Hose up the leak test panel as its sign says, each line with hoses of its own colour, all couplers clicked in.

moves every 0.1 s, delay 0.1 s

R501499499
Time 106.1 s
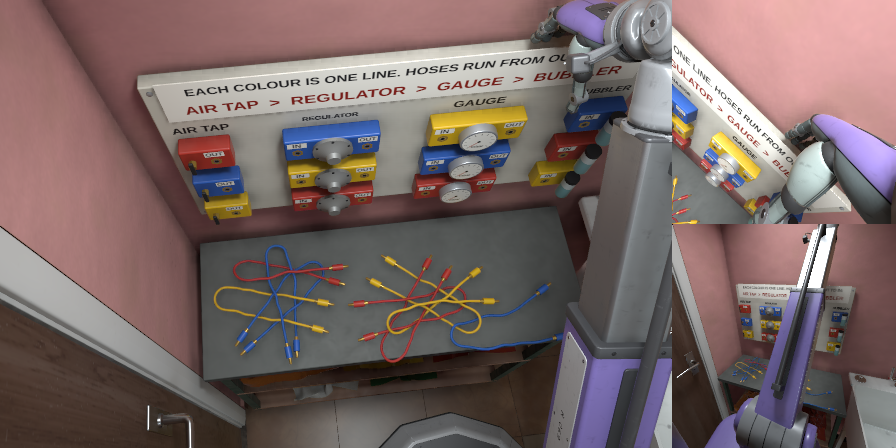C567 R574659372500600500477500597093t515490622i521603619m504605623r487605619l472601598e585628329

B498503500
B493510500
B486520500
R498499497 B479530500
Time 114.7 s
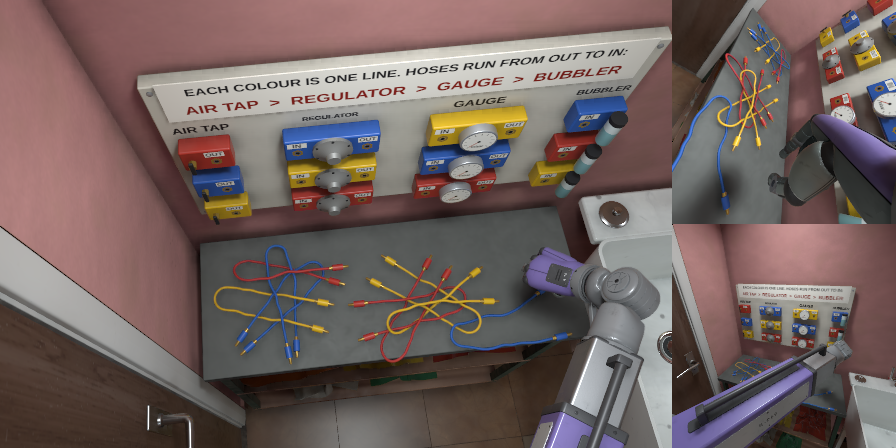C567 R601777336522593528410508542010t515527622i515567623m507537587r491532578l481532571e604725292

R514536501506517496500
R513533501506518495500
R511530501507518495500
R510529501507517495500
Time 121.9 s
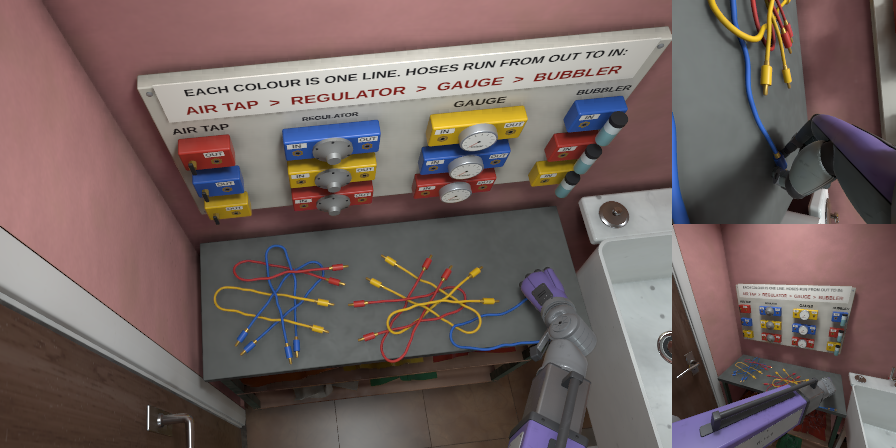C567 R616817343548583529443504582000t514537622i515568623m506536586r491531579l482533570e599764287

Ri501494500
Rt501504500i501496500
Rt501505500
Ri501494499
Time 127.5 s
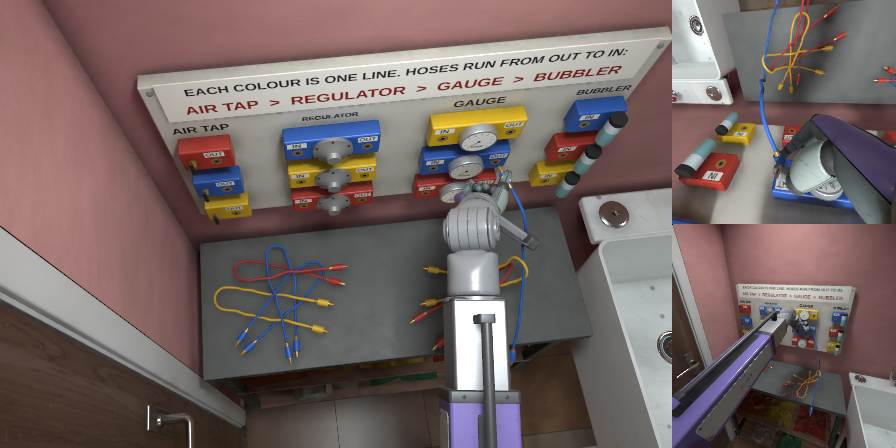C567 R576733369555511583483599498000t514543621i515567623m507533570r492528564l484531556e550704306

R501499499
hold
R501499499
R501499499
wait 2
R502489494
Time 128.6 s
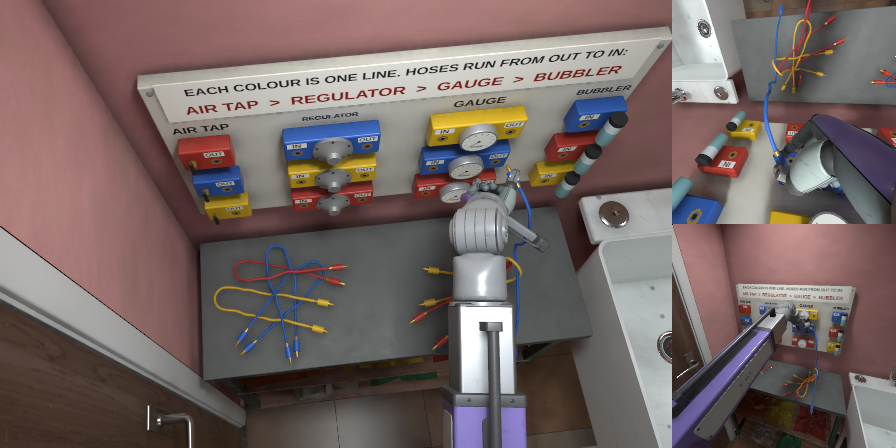C567 R578724366555511583484599498000t514543621i515567623m507533570r492528564l484531556e551699303

R504460491499499498500t501519491i504476494
R504460493500500497500t502523488i504475492
R504459495500500497500t502526486i504473491
R503460497t503527485i503472490
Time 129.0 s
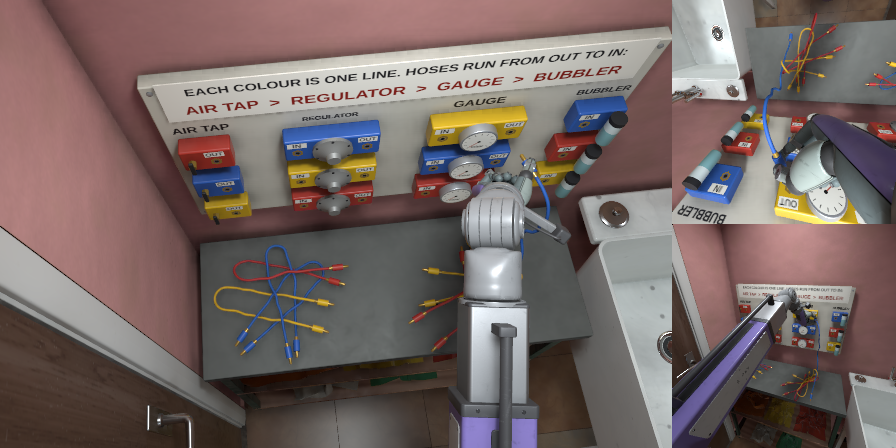C567 R579708362554510583487599496000t514542621i517565623m507533570r492528564l484531556e552686300

R502460499499500499500i504471490
R501460501
R501460502
R501460503501501500500
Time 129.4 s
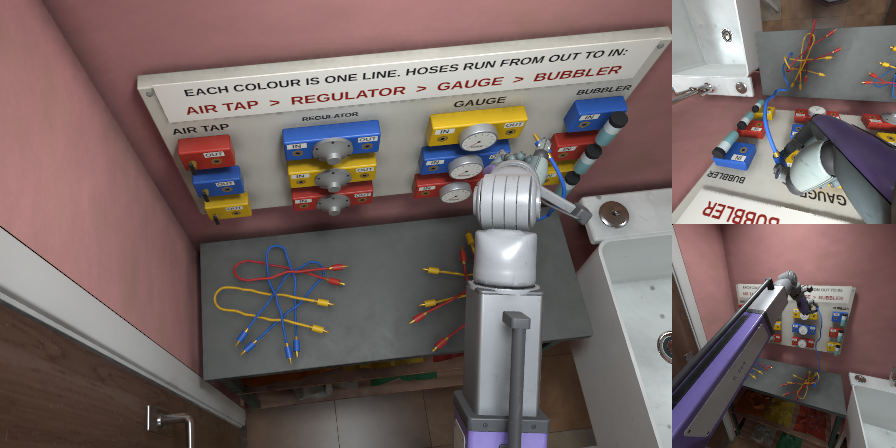C567 R579692362554510583488599495000t514542621i515565623m507533570r492528564l484531556e552672301

R501459503501501502500
R502460501502501503500
R503463497502501504500
R502467496
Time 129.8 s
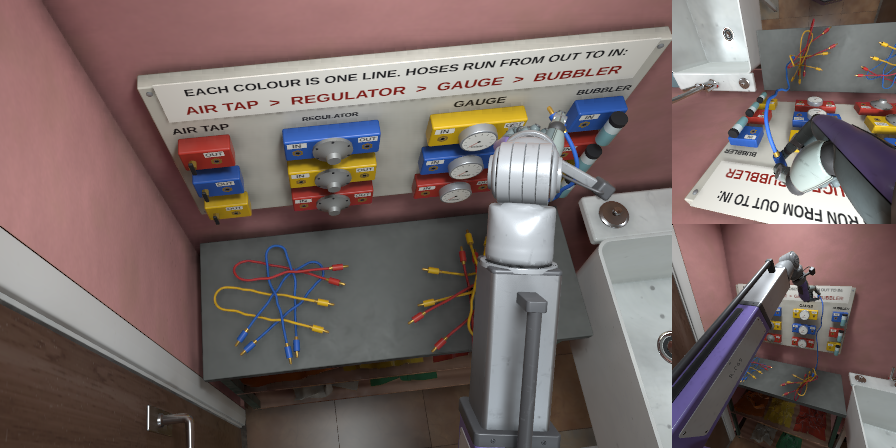C567 R580676363555511583485599497000t514542621i515565623m507533570r492528564l484531556e553658303

R501474497501501501500
R501485498
R501495499
R501499499500500500500
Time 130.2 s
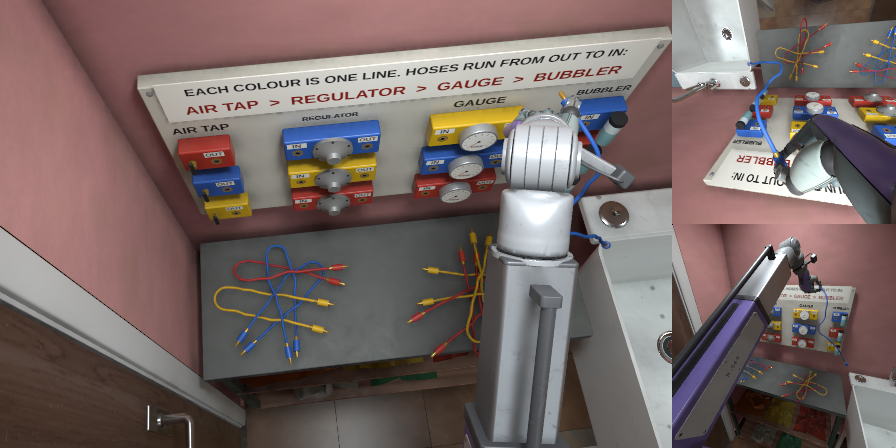C567 R580668362555511583483599498000t514542621i515565623m507533570r492528564l484531556e553648303

hold
R500499499
hold
hold
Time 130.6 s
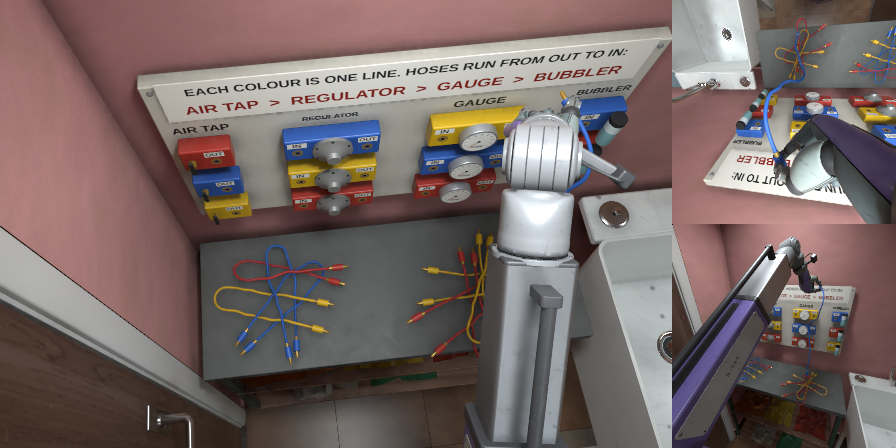C567 R580667362555511583483599498000t514542621i515565623m507533570r492528564l484531556e553648303

hold
hold
hold
hold
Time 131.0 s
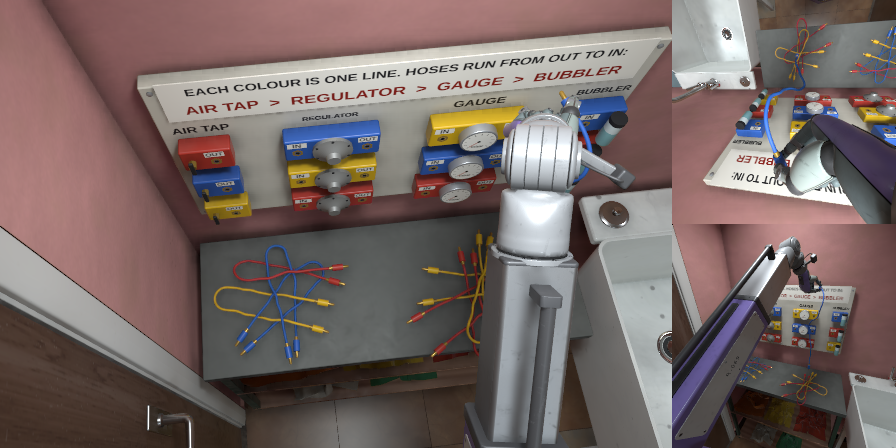C567 R580667362555511583483599498000t514542621i515565623m507533570r492528564l484531556e553648303

hold
hold
hold
hold
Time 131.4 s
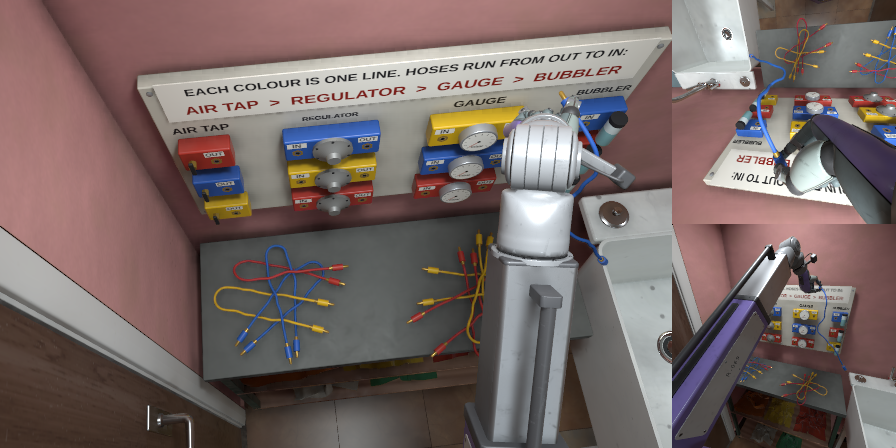C567 R580667362555511583483599498000t514542621i515565623m507533570r492528564l484531556e553648303

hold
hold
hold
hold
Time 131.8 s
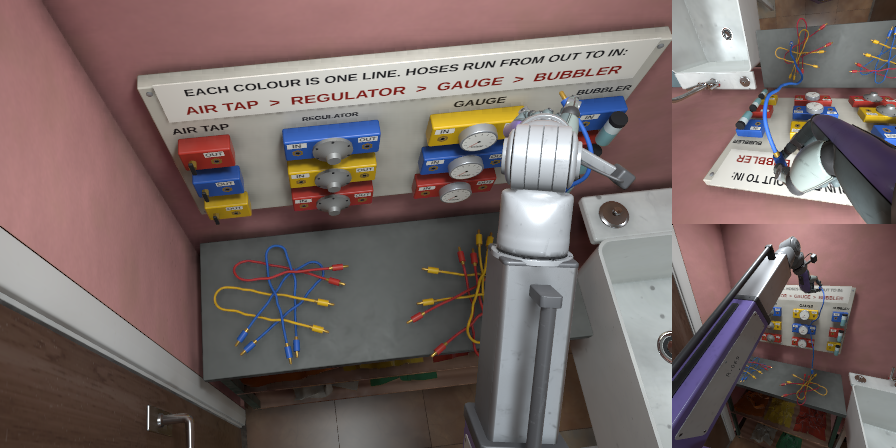C567 R580667362555511583483599498000t514542621i515565623m507533570r492528564l484531556e553648303

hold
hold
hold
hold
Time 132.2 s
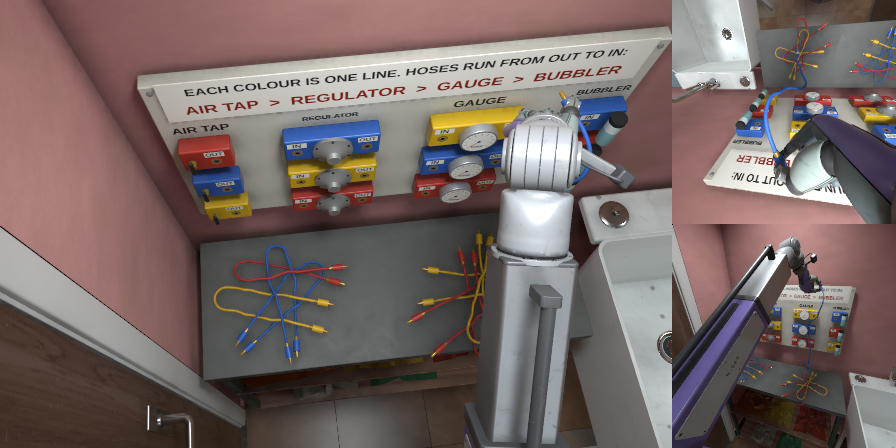C567 R580667362555511583483599498000t514542621i515565623m507533570r492528564l484531556e553648303

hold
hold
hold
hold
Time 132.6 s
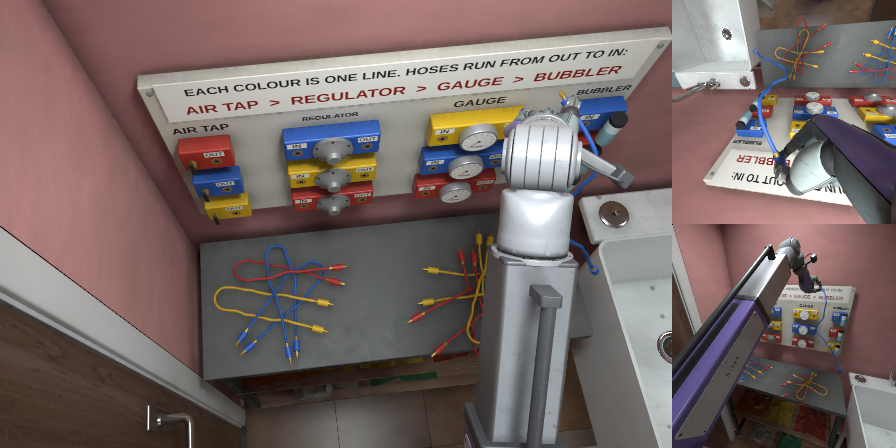C567 R580667362555511583483599498000t514542621i515565623m507533570r492528564l484531556e553648303

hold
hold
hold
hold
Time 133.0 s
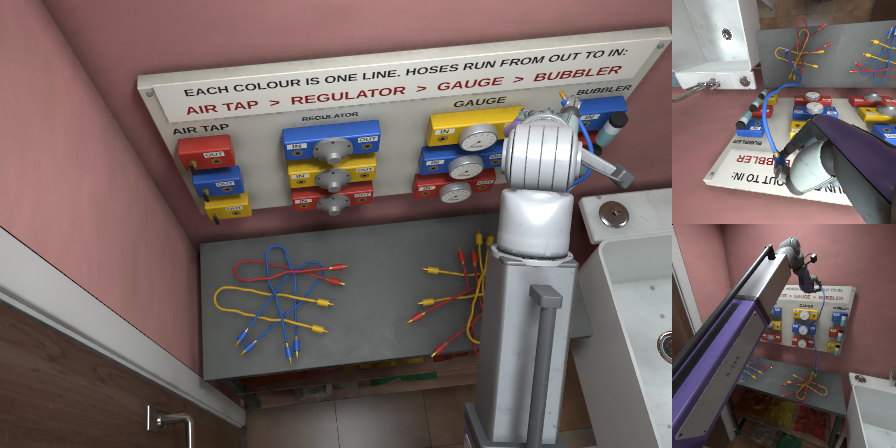C567 R580667362555511583483599498000t514542621i515565623m507533570r492528564l484531556e553648303

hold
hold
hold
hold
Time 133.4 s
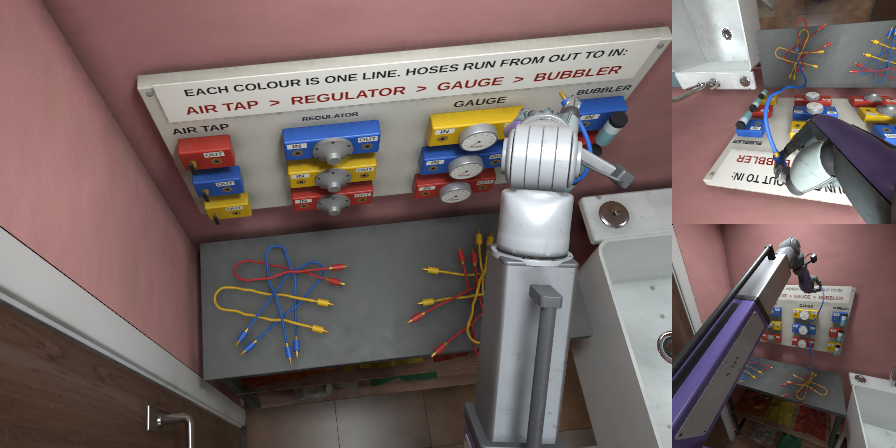C567 R580667362555511583483599498000t514542621i515565623m507533570r492528564l484531556e553648303

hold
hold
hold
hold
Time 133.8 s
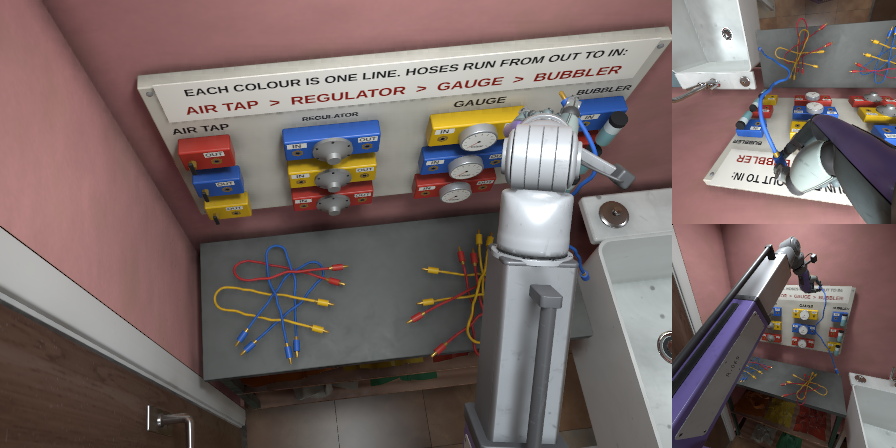C567 R580667362555511583483599498000t514542621i515565623m507533570r492528564l484531556e553648303

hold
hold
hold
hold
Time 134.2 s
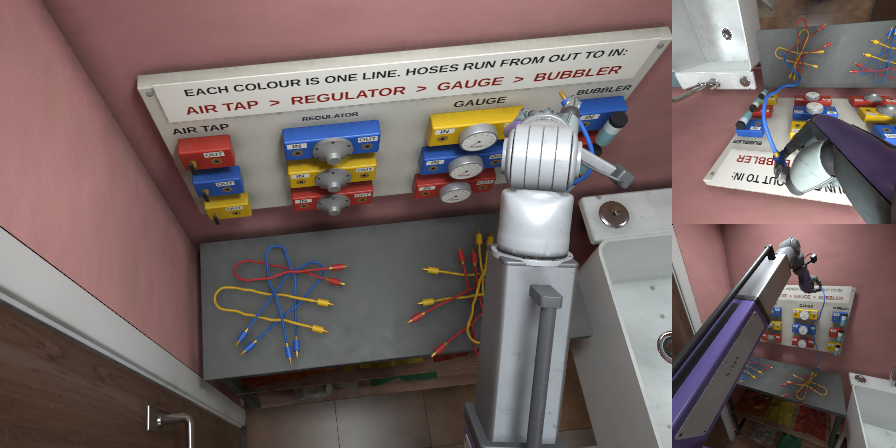C567 R580667362555511583483599498000t514542621i515565623m507533570r492528564l484531556e553648303

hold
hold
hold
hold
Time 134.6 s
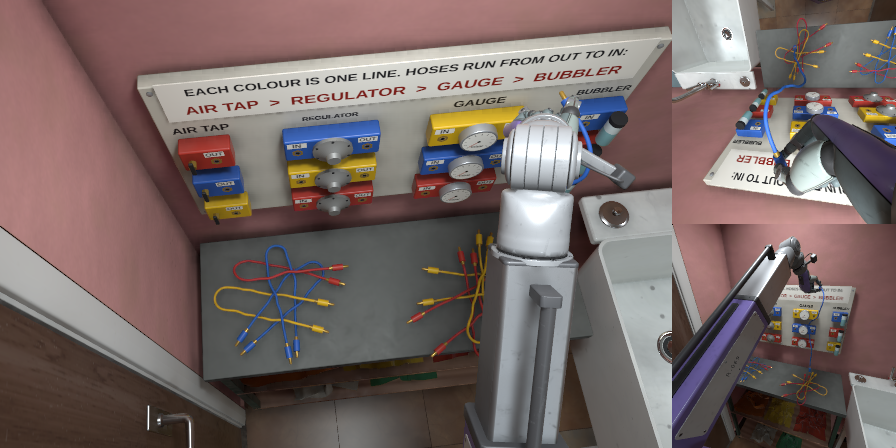C567 R580667362555511583483599498000t514542621i515565623m507533570r492528564l484531556e553648303

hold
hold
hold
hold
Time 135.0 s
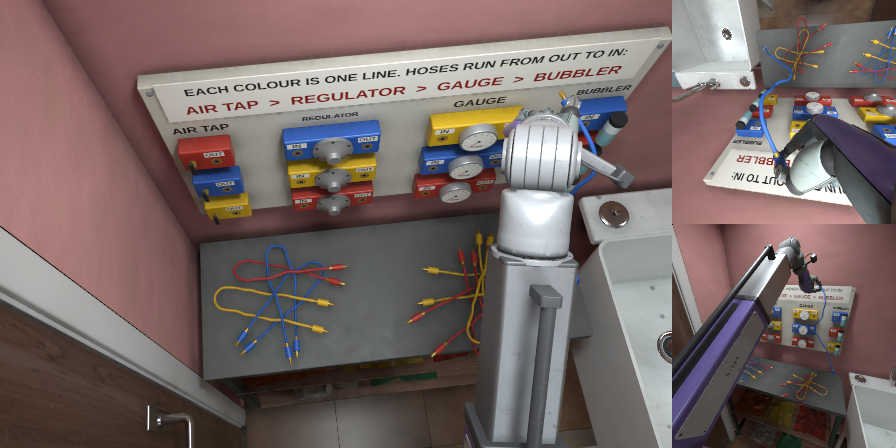C567 R580667362555511583483599498000t514542621i515565623m507533570r492528564l484531556e553648303

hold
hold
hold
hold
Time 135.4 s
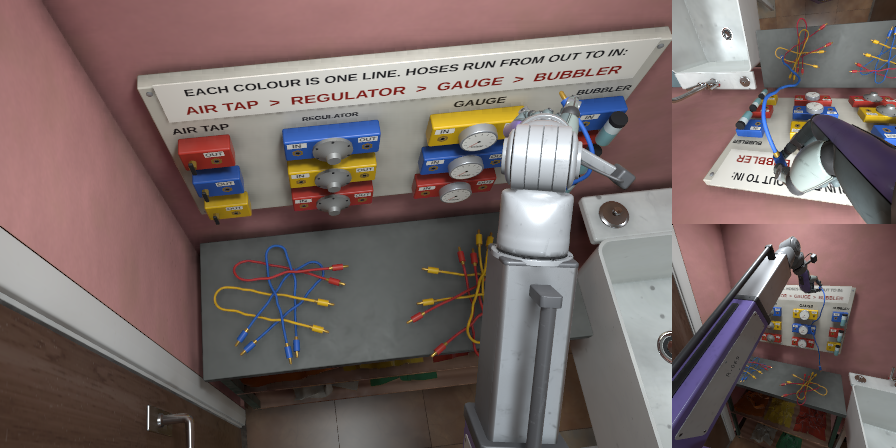C567 R580667362555511583483599498000t514542621i515565623m507533570r492528564l484531556e553648303

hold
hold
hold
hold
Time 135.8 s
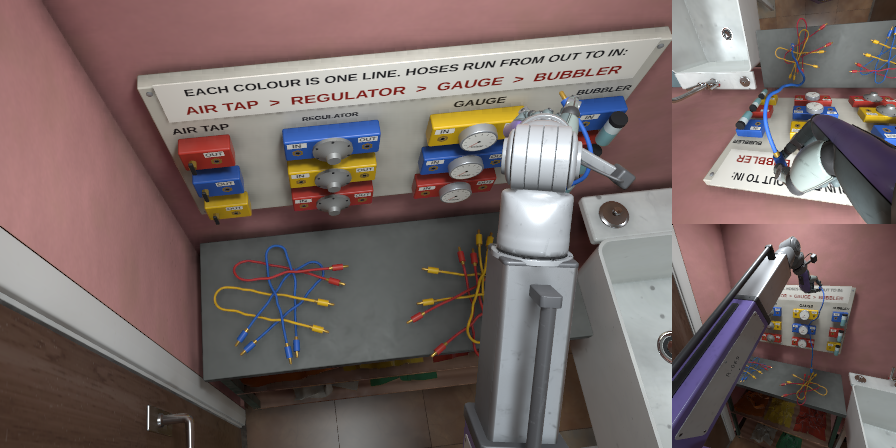C567 R580667362555511583483599498000t514542621i515565623m507533570r492528564l484531556e553648303

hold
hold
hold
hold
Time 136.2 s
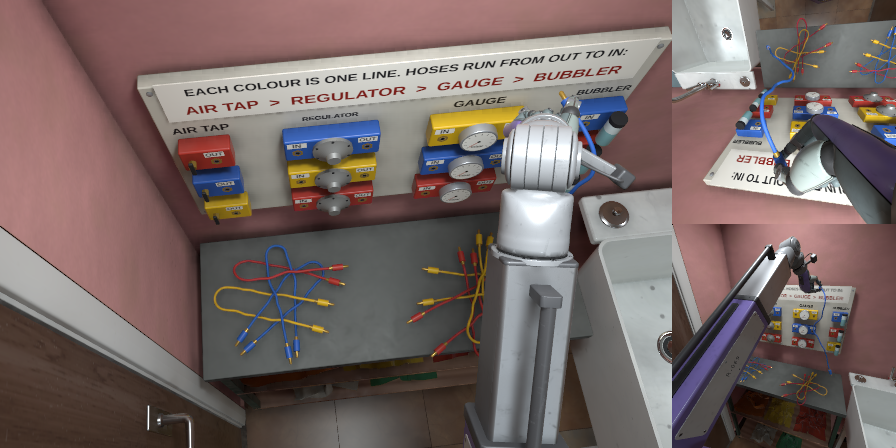C567 R580667362555511583483599498000t514542621i515565623m507533570r492528564l484531556e553648303

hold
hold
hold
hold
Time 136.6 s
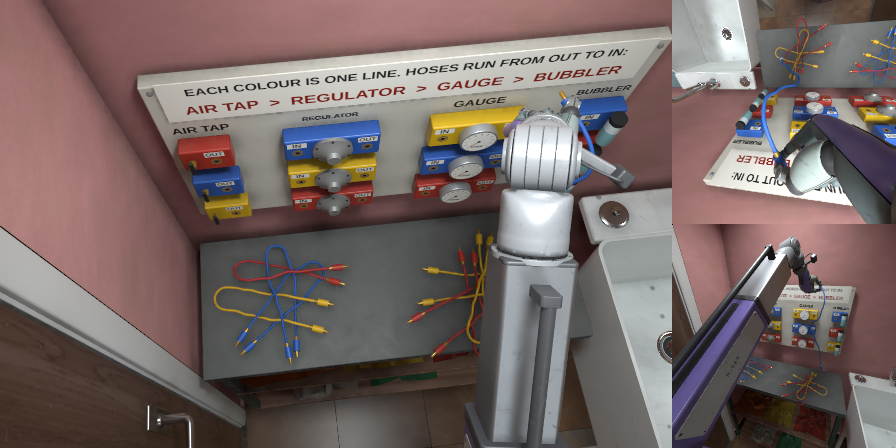C567 R580667362555511583483599498000t514542621i515565623m507533570r492528564l484531556e553648303

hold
R505508495t502526486
R511518490
R515527486
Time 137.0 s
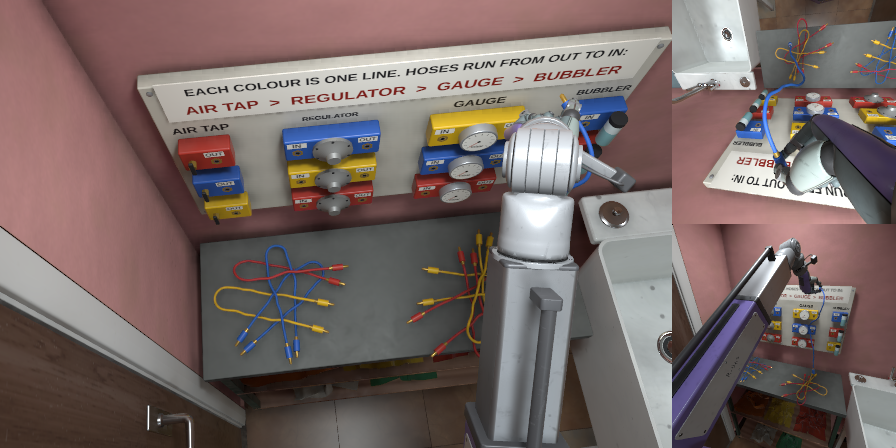C567 R581670361555511583483599498000t514542621i515565623m507533570r492528564l484531556e554649302

R516531485
R517534484
R516535485t503524488i505473492
R514538487t503526486i505471490
